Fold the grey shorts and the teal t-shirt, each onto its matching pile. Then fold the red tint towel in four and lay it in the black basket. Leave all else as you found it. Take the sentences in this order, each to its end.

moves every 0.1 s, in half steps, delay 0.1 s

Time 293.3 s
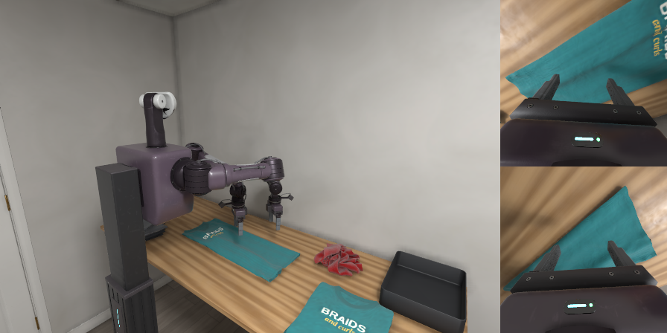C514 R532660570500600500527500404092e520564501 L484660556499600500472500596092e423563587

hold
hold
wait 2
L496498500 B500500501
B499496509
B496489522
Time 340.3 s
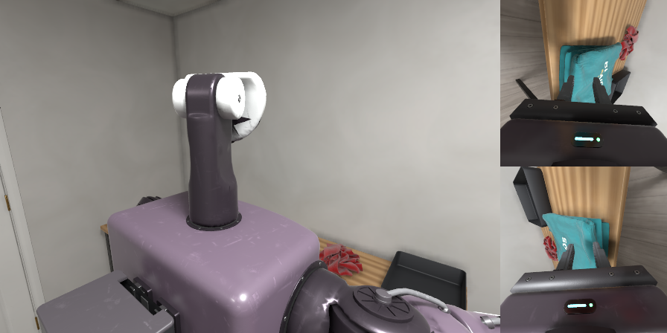C514 R571662384545567558459574447036e606576316 L531662414546567558541426552036e451610435

R504492504501494498500e500512464 L492488512508514511500e497476519
R506486510501492498500e502510447 L491482518513520515500e496468525
R507482513501492498500e501508440 L489480521515524519500e494466526
R508482511501492498500e498506441 L488478523515524519500e496462527
R508482511501492498500e496504445 L487478525514524521500e496458527
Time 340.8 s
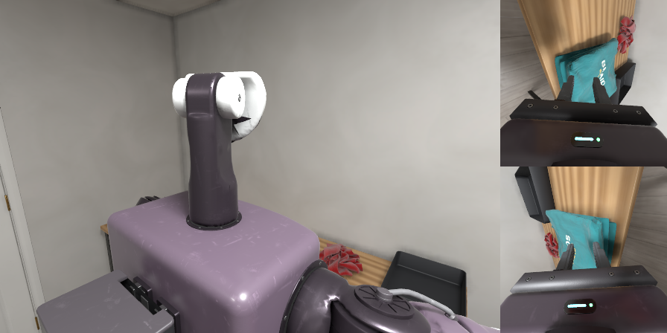C514 R573659387543566561463575445036e607578307 L529658419547567558559428536036e449605439

R510482512501492498500e496500451 L489478526514524521500e497452528
R510482512501490498500e496498458 L490478524515524519500e503444530
R508480511501490498500 L490478524515524519500e509432531
R508480511501492498500 L491478522515524519500e512420530
R510482512501492498500 L488478523514524521500e509414527
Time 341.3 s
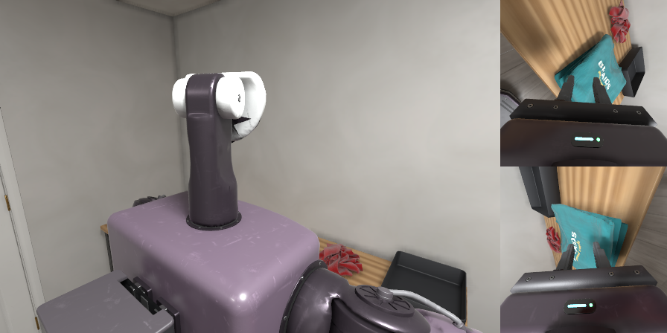C514 R576654390539566565469576442036e606578294 L526653426547568556578438510036e449591447

R510484512501492498500 L487480522514524521503e504414522
R510484512501490498500 L487480522515524519500e496418516
R512486513501490498500 L487480522515524519500e490426511
R511488514501492498500 L487480521514524521500e486434506
R513488515501492498500 L487482521514524521500e480440504
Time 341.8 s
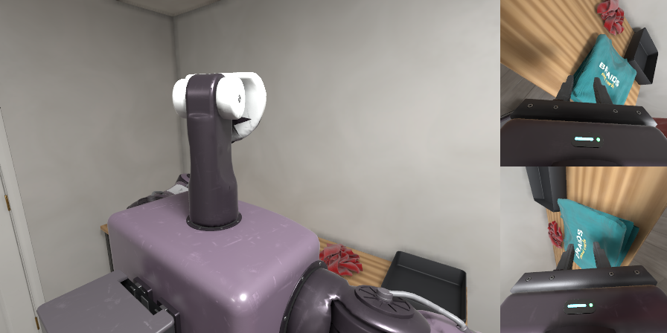C514 R580650394534564569475576440036e606575289 L523647433547569555587455482039e448568452

R514490516501492498500 L485484521515524519500e475446501
R517494515501492498500 L483484521513526518500e461452498
R514494516499490497500 L481484520514526516500e442464496
R514496516499490497500 L483488516514526512500e427476490
R516498517501490498500 L486490515511524505500e415484482
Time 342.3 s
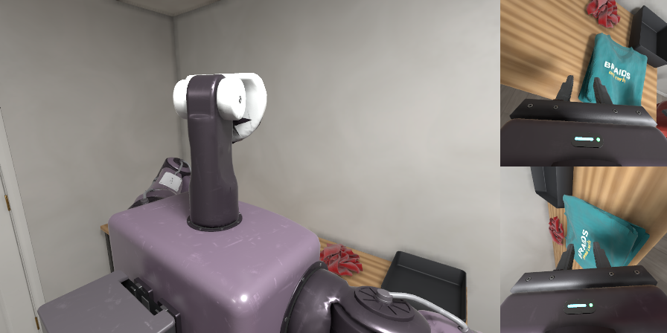C514 R584648399529564571482577439036e606573289 L519643439548570553586474456039e438555451

R515502514501488498500 L487490512509524500500e402502473
R520500514502488496500 L489488513509526496500e388528464
R523502516502486496500 L487486516512528495500e385548453
R529504519500486496500 L487484518514532494500e395544445
R532504521501486498500 L484486519514534494500e411532440
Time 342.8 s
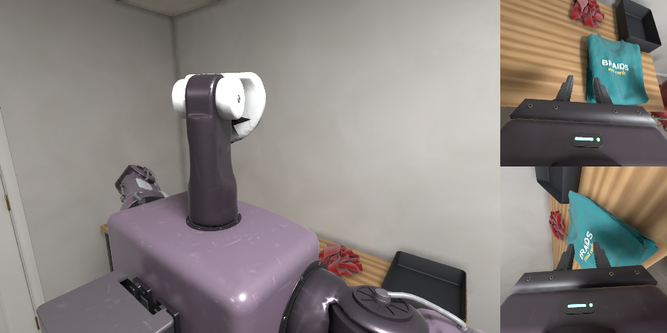C514 R590649404522562575491578438036e606571288 L515641444561565546573479435039e410559442

R536506522501484498500 L484488519513534496500e421528438
R538506523502484496500 L482488518513532496500e435524438
R539506524500484496500 L480488517513532496500e448520447
R540506522500486496500 L480490517513534496500e462508456
R542508523502486496500 L479492516513534497500e472502466
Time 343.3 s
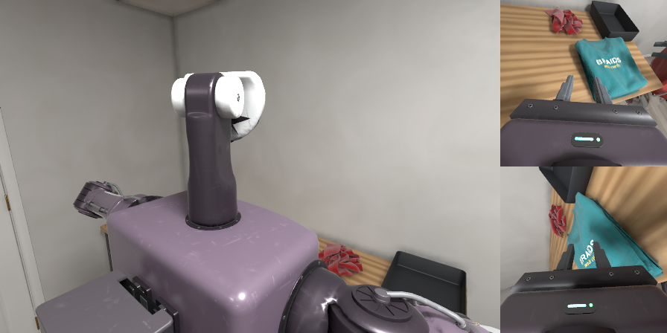C514 R601651412513562578503578438036e607570292 L511638449576557532547486413039e389566425

R540508522501484498500 L479488514513532496500e479496474
R540506522501484498500 L479490514513532496500e487492485
R540506522502484496500 L481490515513532497500e495494493
R535506520500486496500 L482490513511530496500e498494499
R524504514501490498500 L486490511508522497500
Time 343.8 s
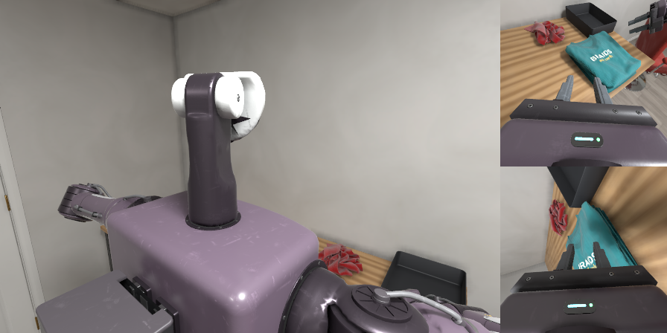C514 R612653419502561579515578440036e608570298 L505635454585551514518497402039e383566417

R514502507501494498500 L488494505505514498500
R506500501 L496496500
hold
hold
R499498497
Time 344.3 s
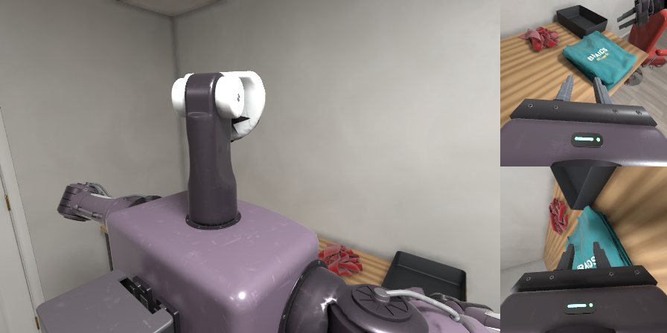C514 R615654420500561580518578440036e608571301 L503634455586550508509500400039e383565417

hold
hold
R502498496
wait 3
B502501500
B507505500
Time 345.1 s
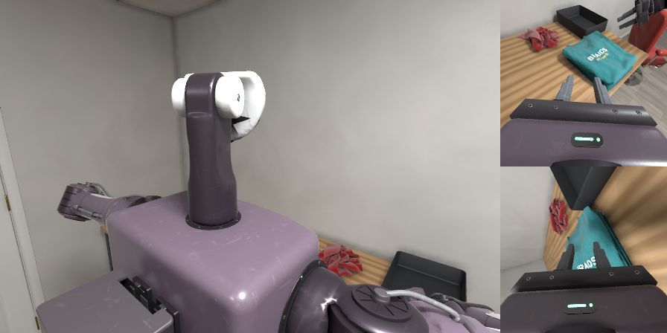C514 R615654420500561580518578440036e608571301 L503634455586550508509500400039e383565417

R500500500 B515512499
B523519499
B530525499
B537530499
B542534498
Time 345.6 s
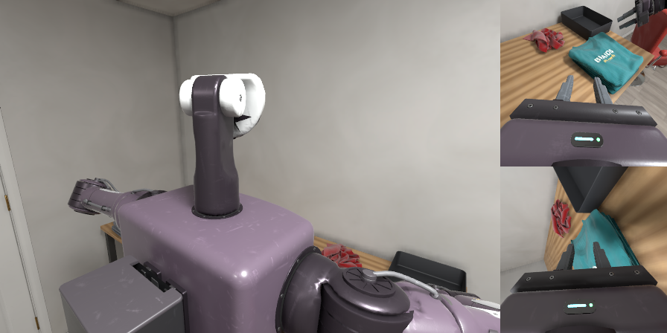C514 R616654432500560580518579441036e608571313 L504634467586550508509500400039e384565430

B546536498
B548538498
B549540498
B549540498
B548538499
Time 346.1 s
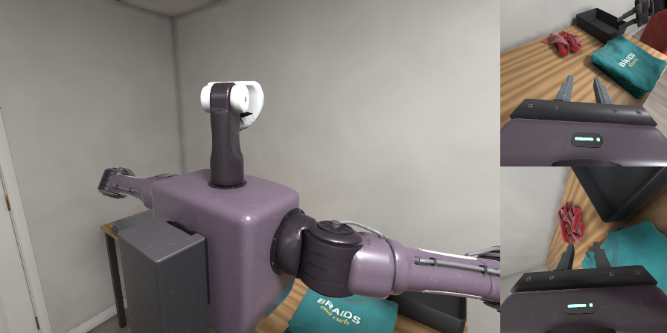C514 R617654461501561580517578440036e609571345 L506634497586550507508500400039e385565463

B545535499
B540532498
B535528498
B529523499
B521518500
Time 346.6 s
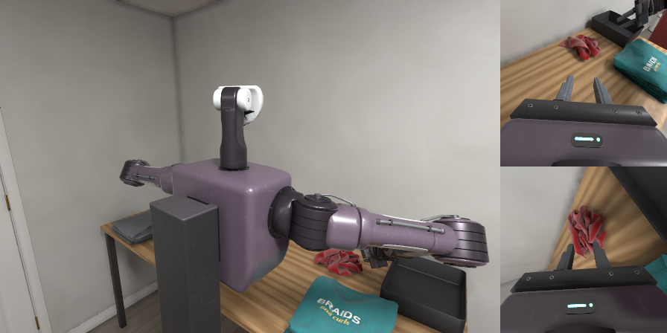C514 R619654495501561579517578440036e610571374 L508635531587550506507499400039e387565494

B513511500
B506505499
hold
hold
hold
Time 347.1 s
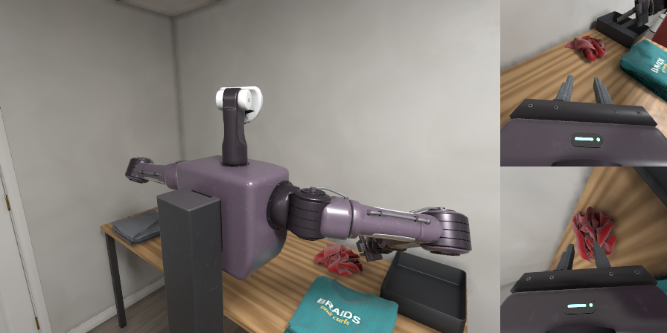C514 R619654503502561580517578440036e610571383 L508634539587550506507499400039e387565503

hold
hold
hold
hold
hold
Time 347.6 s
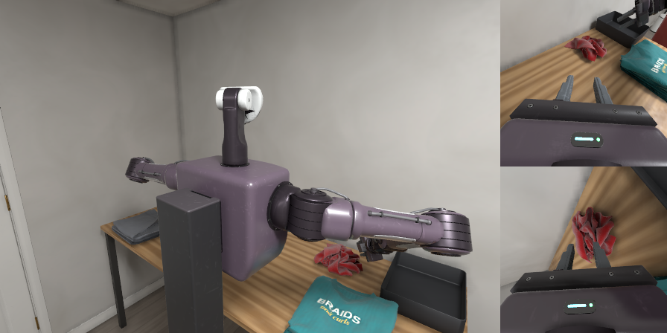C514 R619654503501561580517578440036e610571383 L508635540587550506507499400039e387565503

hold
R488502501498496495500
R477506506496492489500
R463508511496488482500
R453508513494486477497
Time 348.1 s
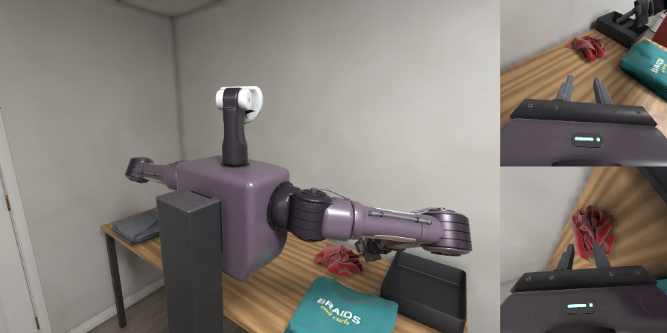C514 R617655503502561579522577440036e610571384 L508634539587550506507500400039e387565503

R448510514492484476500
R448510514490484475500
R449510513492484476500
R451512513492484476500
R453512514492484476500e498494544
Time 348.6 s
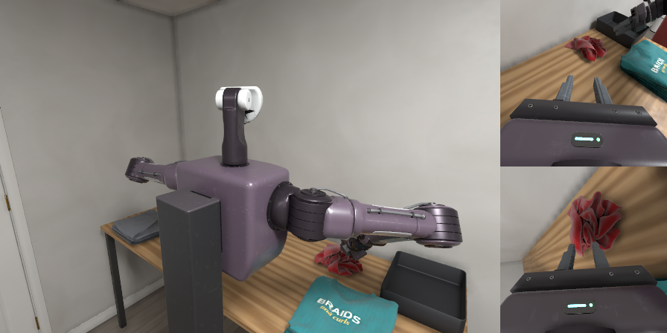C514 R603658507505566575547564440033e610570392 L508634539587550506507500400039e387565503

R457512514492484476497e496494547
R462514513492484476500e495496547
R467518513493484479500e492500547
R471522513494488481500e491510540
R474526512496492487500e490516538
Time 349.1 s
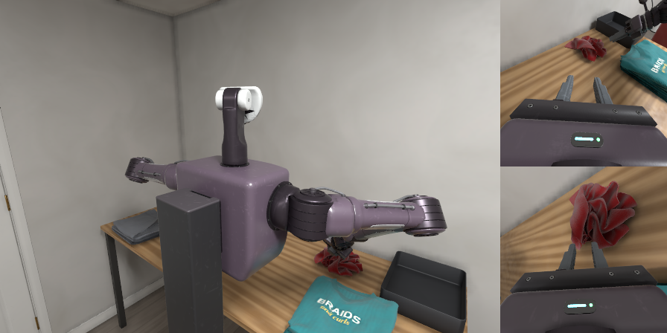C514 R592662512509570571569546445030e609569403 L508634539587550506507500400039e387565503

R477532511496492489500
R481534511497492487500
R481538511496492487500
R480538508496492489500
R486528506498494490500
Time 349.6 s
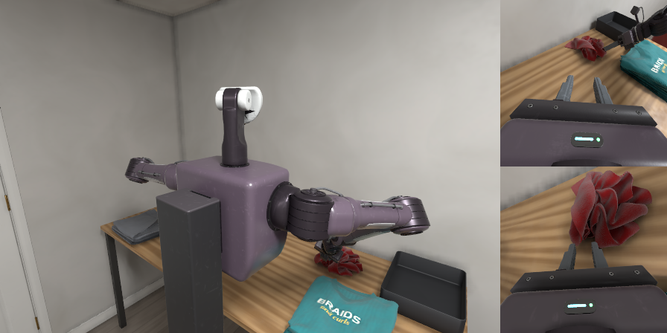C514 R586672516513572569579534449030e605574413 L508634539587550506507500400039e387565503

R489520504497496492500
R495508502
R499502497
hold
hold
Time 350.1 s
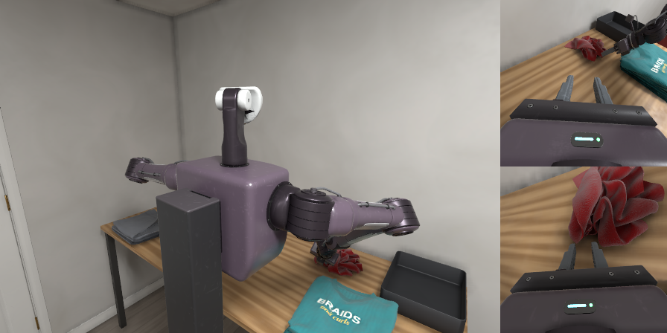C514 R583677517515572568583529452030e603577418 L508634539587550506507499400039e387565503

R496502503
R496508509
R494516513
R494520517500500500497
R493520519
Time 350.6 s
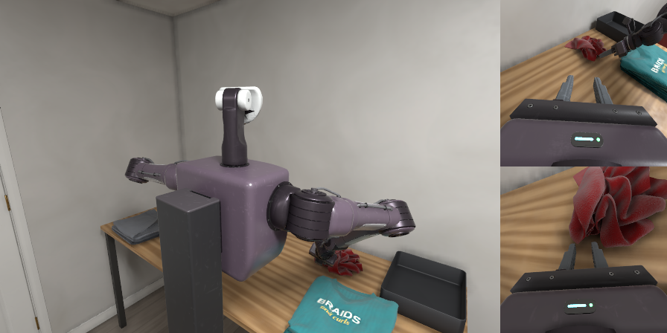C514 R582680520514572568583529452030e602579420 L508634539587550506507499400039e387565503

R494518517
R499514515
R502512514
R503512513
R502510514
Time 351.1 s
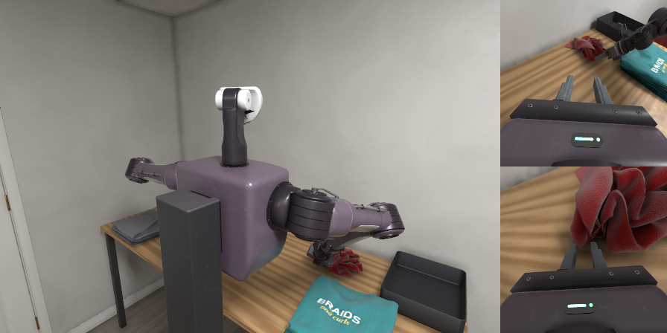C514 R581685525514572568582529451027e598583425 L508634539587550506507499400039e387565503

R500510513
R498510513
R499508511
R499506511
R498504508
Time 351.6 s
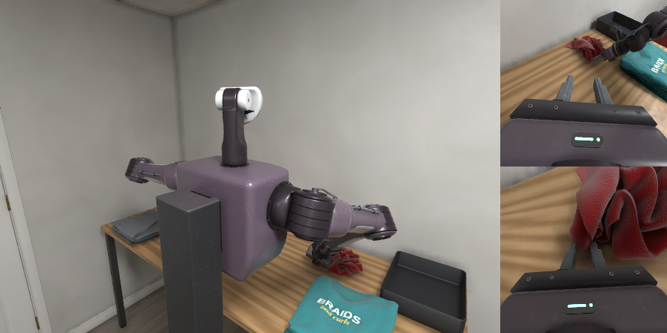C514 R581688529514572568582529451027e594586428 L508634539587550506507499400039e387565503

R500504504
R499502502
hold
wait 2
R501496498
R502494501502498501497
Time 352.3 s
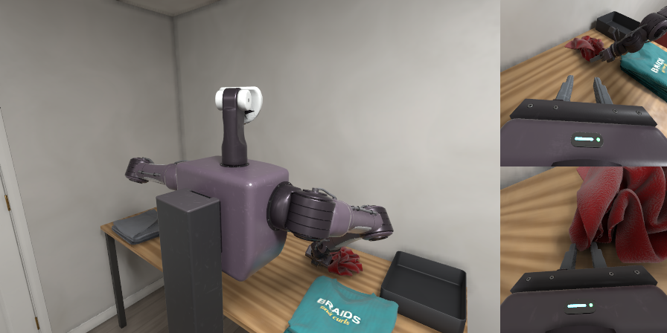C514 R581689531514572568582529451027e593588430 L508634539587550506507499400039e387565503

R504494504
R506494505500500500493
R505494507
R505496507501500498490
R504498506
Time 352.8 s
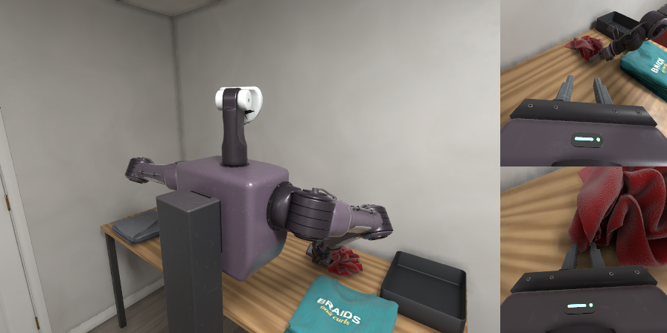C514 R582688533514572568583529452020e593587430 L508634539587550506507499400039e387565503

R503498504500500500497
hold
hold
R499498497502500501493
R499498497502500501493
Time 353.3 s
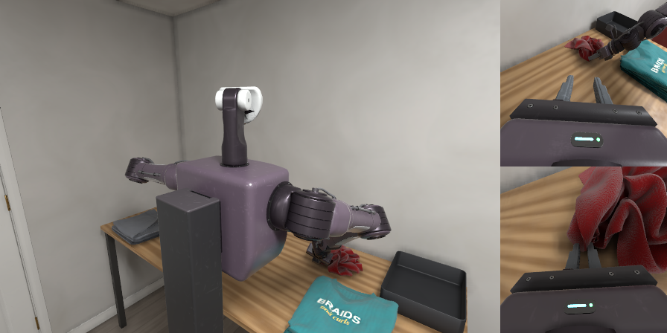C514 R583687534514572568583529452014e592587431 L508634539587550506507499400039e387565503

R500500496500500500495
hold
R501498498
hold
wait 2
R499490497e499492506 L499496497
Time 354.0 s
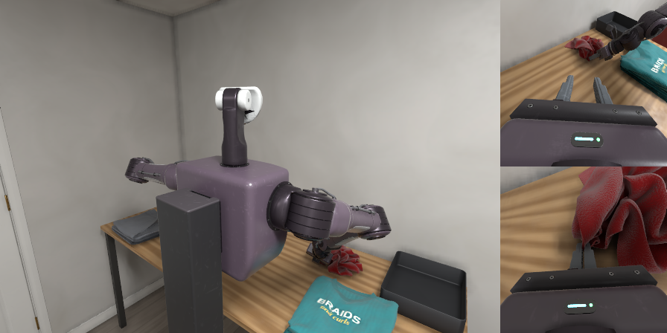C514 R583688534514572568583529452003e592588431 L508634539587550506507499400039e387565503

R497482496 L497494496
R496476496 L495492497501502498500
R496470496 L495490497
R496468496 L495490497501502498500
R496468496 L495488497500502496500
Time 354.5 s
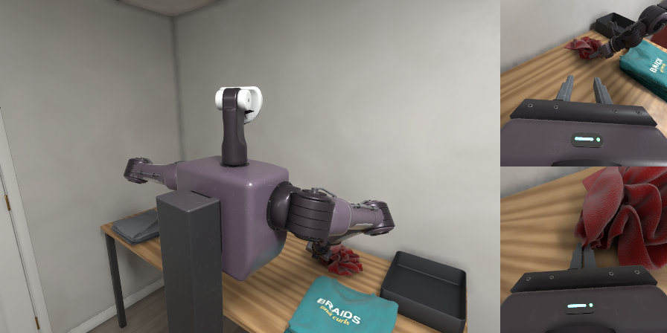C514 R582683534514572568583529452003e594584430 L507633540587549505506500400039e386565502

R495466497 L494490499
R493466496 L494490499501502498500
R494466495 L492488498501502498500
R494464495 L493488496501502498500
R495462497498500499500 L493488496501502498500
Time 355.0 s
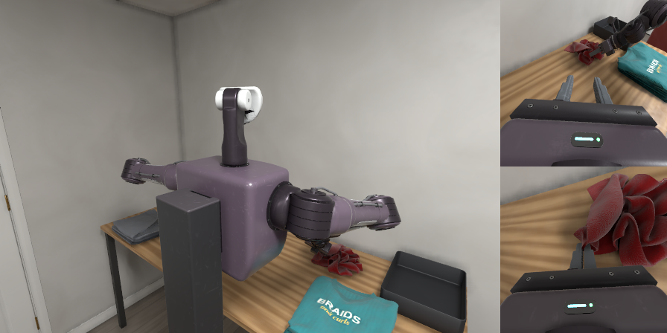C514 R580673533514572568583529452003e597579428 L505630540588546504505500400039e385565499

R493460496497498496500 L492488498502502496500
R493458496495494493500 L491488500500502496500
R493456496490492488500e497464514 L491486500500502496500
R490452497489490486500e496456518 L489484499500502496500
R487450498489488486500 L489484499
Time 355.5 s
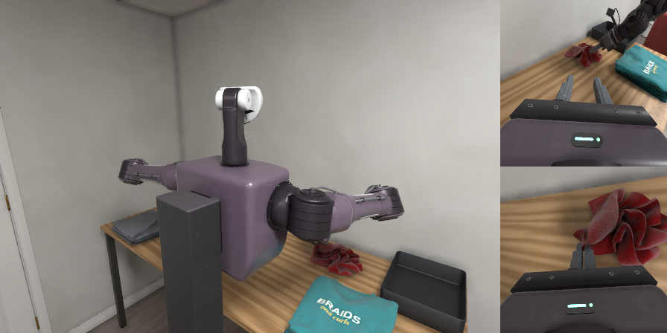C514 R578662533516574565587521455003e598571429 L503627540590543502503500400039e383565496

R487448498489490486500 L489482499500502496500
R487448498489490486500 L489482499500502496500
R487446498491490487500 L487482500500502496500
R487444500491488487500 L487482498500502496500
R487442500489490486500 L487482500
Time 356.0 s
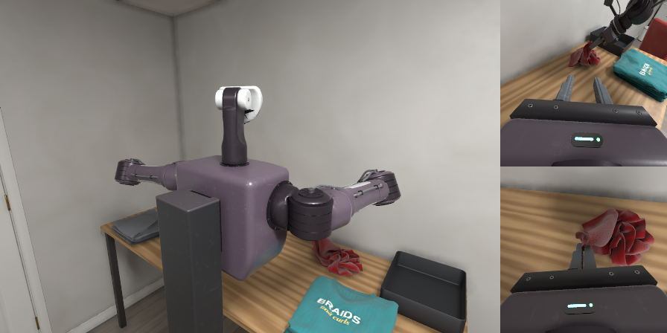C514 R575647533520578560593505463003e597560432 L499623541592540501501500400039e382565493

R485442499489490486500 L487482500500502496500e496510491
R485444499489490486500 L488482501e496510489
R487442500489490486500 L487482500500502496500e497500492
R488442501489490486500 L487480498500502496500e497496496
R487446500491490487500 L488482501502502496500e498500495
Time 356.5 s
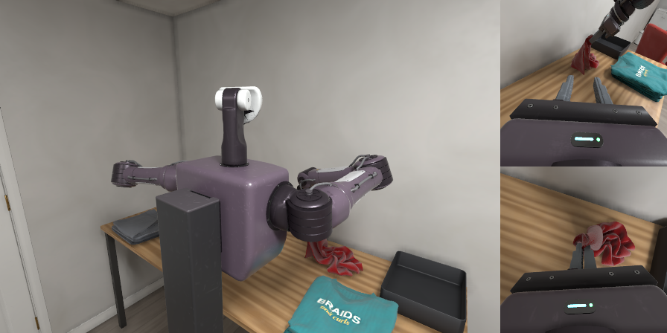C514 R571631534525580554596489473002e592550436 L496618542593536499499500400039e380565488

R490456497492492489500 L491486500502502496500
R493468496495494493500 L494490499
R497482496497496496500 L496494498
R501494498499498497500
hold
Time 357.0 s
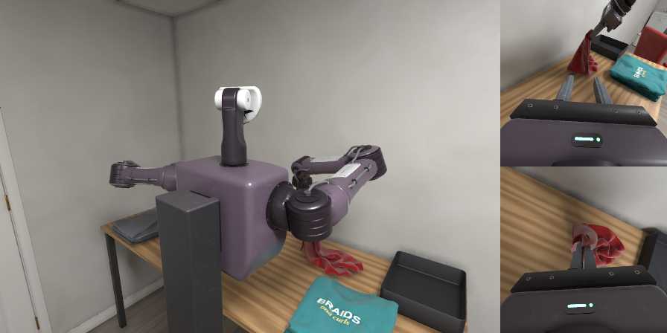C514 R568623534527581551596481479002e588543439 L493616542594534498498500400039e379565486

hold
hold
hold
hold
R500498496 L500496496
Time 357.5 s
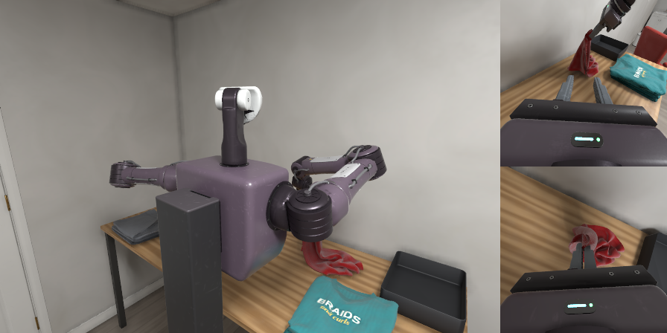C514 R569623534528581551596480479002e588543439 L494616542594534498498500400039e379565486

hold
hold
hold
hold
hold
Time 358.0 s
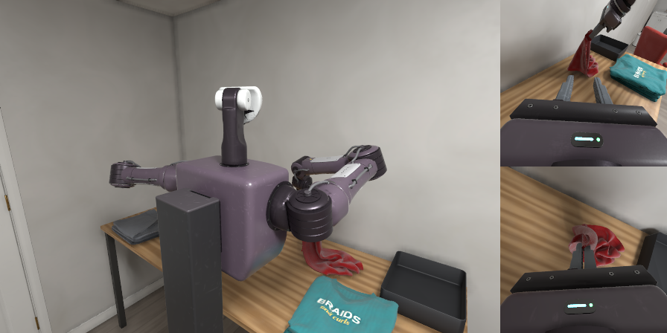C514 R569623534528581551596481479002e588543439 L494616542594534498498500400039e379565486

hold
hold
hold
hold
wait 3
R503486495500498496500 L502494496
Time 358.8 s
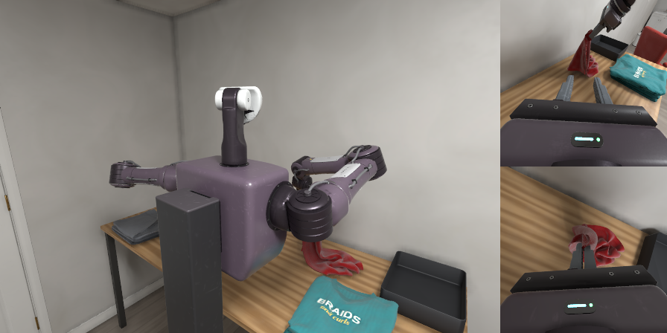C514 R569623534528581551596481479002e588543439 L494616542594534498498500400039e379565486

R505470494497496492500 L504488497499500497500
R506452492497494487500e487468498 L504482497500500496500
R508442488496492485500e487460496 L503478499500500496500
R510438489495492484500e487462494 L503476499
R512436490496492482500e487466494 L505478498500500496500
